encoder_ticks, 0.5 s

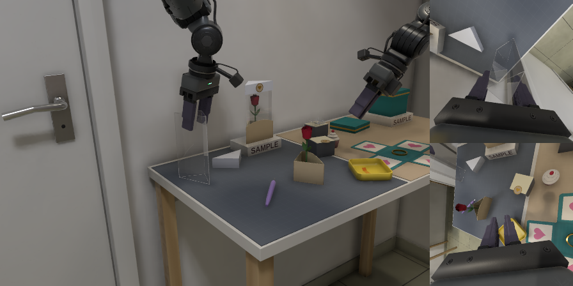R joints 30 56 -88 115 -13 -28 -88, 311 -116 146, 29 50 -82, 32 -85 -41, 16. L joints 52 40 -80 84 -62 -38 146, 503 254 151, 22 9 -97, -40 92 0, 50. Torso joints 628. Base. Camera -328 713 408, 81 -50 -32, -54 -84 -5
2390,2688,1049,3356,1901,1732,1043,16,2639,2504,1140,3006,1344,1615,3706,50,628,0,0,2048

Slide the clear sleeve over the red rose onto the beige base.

2391,2690,1049,3358,1900,1731,1044,16,2694,2514,1122,3094,1236,1628,3688,48,627,0,0,2048
